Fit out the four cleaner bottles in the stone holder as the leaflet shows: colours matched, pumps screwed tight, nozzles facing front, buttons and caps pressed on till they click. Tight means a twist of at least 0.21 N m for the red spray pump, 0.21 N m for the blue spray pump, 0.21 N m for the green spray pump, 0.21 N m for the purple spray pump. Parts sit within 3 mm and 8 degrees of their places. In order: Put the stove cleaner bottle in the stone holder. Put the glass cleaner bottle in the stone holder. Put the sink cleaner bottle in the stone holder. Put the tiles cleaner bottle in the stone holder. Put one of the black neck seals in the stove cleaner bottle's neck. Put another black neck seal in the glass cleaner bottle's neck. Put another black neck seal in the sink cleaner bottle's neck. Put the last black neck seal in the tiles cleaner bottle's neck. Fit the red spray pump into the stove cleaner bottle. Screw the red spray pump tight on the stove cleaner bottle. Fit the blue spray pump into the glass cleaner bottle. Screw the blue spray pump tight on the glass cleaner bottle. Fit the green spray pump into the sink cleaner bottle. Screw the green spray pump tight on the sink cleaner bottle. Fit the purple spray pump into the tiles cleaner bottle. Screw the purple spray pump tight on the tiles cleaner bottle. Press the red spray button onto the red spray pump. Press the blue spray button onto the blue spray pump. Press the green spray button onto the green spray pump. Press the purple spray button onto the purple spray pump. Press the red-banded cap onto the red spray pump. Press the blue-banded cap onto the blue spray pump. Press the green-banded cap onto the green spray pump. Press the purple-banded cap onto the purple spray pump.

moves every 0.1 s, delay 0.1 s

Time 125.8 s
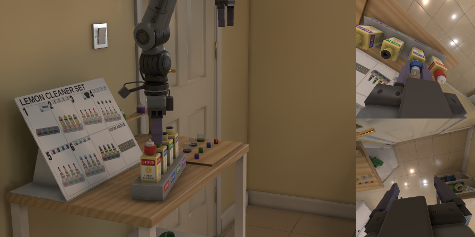C513 R550531841500600500543500590094e614429856 L482599614500600500486500401030e505461592

L500502499499552500500
L500502499499552500500
L500502499499552500500
L500502500499551500500
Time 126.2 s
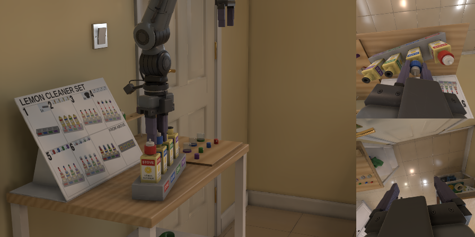C513 R550531841500600500543500590094e614429856 L482599614500600500415500447030e505461592

L500502500499551500500
L500502500500552500500
L500502500500548500500
L500502500500530501500
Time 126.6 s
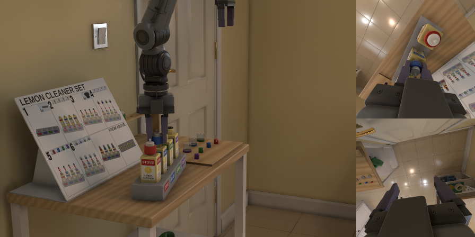C513 R550532841500600500543500590094e614429856 L482599614500600500401500512030e505461592

L500502500500511501500
hold
hold
L500500500500500500500
hold
